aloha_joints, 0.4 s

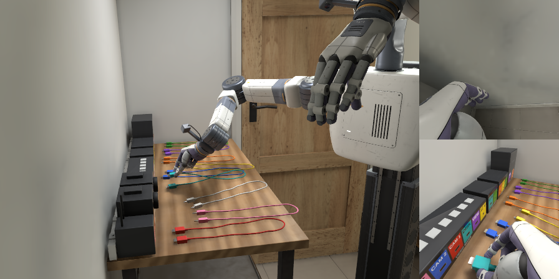R joints 72 84 -95 119 -147 94 -10, 442 -544 66, 52 -24 -82, -42 -91 0, 7, tips 16 30 124, 15 61 125, 7 44 66, -10 41 58, -21 40 53. L joints 111 35 -72 85 77 -98 47, 602 171 432, 0 0 -100, -100 0 0, 96, tips 15 12 123, 21 -106 124, 4 -106 125, -13 -107 122, -28 -104 102. Torso joints 696. Base. Camera 1104 463 551, -61 -74 -29, -77 64 -2
[1.944, 0.613, -1.252, 1.488, 1.335, -1.707, 0.824, 1.00, 0.015, 0.012, 0.123, 0.021, -0.106, 0.124, 0.004, -0.106, 0.125, -0.013, -0.107, 0.122, -0.028, -0.104, 0.102, 1.252, 1.471, -1.661, 2.069, -2.567, 1.645, -0.181, 0.07, 0.016, 0.030, 0.124, 0.015, 0.061, 0.125, 0.007, 0.044, 0.066, -0.010, 0.041, 0.058, -0.021, 0.040, 0.053, 0.696, 0.000, 0.000, 0.000]

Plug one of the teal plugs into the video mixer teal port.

[1.944, 0.613, -1.253, 1.487, 1.335, -1.706, 0.823, 1.00, 0.015, 0.012, 0.123, 0.021, -0.106, 0.124, 0.004, -0.106, 0.125, -0.013, -0.107, 0.122, -0.028, -0.104, 0.102, 1.218, 1.488, -1.652, 1.903, -2.527, 1.576, -0.169, 0.00, 0.016, 0.045, 0.120, 0.017, 0.047, 0.121, 0.007, 0.045, 0.063, -0.010, 0.042, 0.056, -0.021, 0.041, 0.052, 0.696, 0.000, 0.000, 0.000]
